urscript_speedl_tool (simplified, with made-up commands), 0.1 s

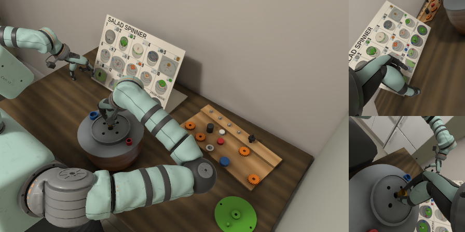R -190 710 625, 1 100 0, -78 1 63, 9, tips 13 25 104, 13 55 105, 5 37 59. L -341 751 897, 0 100 0, -93 0 -36, 39, tips 13 -4 105, 13 -74 105, 5 -37 62. Base. Camera 878, 2 74 68, 100 -3 0

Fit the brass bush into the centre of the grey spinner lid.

right: speedl(in_tool([0.000, 0.000, 0.000, 0.00, 0.00, 0.00]), a=5)
right: rq_move(255)
right: set_thumb([0.000, 0.000, 0.000])
right: set_index([0.000, 0.000, 0.000])
right: set_middle([0.000, 0.000, 0.000])
left: speedl(in_tool([0.003, -0.001, -0.001, 0.00, 0.00, 0.00]), a=5)
left: rq_move(134)
left: set_thumb([0.000, 0.000, 0.000])
left: set_index([0.000, 0.000, 0.000])
left: set_middle([0.000, 0.000, 0.000])
set_base([0.000, 0.000, 0.00])
